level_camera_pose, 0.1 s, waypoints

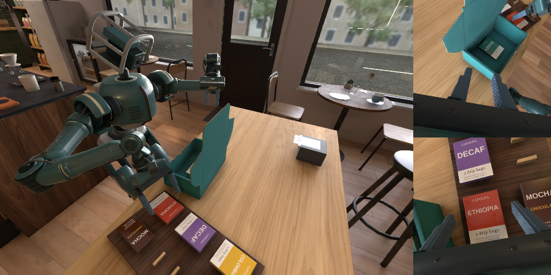R -121 518 392, 42 85 -32, -63 2 -78, 98. L 35 360 792, 1 73 -69, -100 1 0, 35. Base. Camera 593, 2 57 82, 100 -3 0
R470630348542585468437502422098 L509590448501573431400501500035 B500500500

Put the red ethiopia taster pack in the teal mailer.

R472636347544584467439501421098 L509590448501572431400500499035
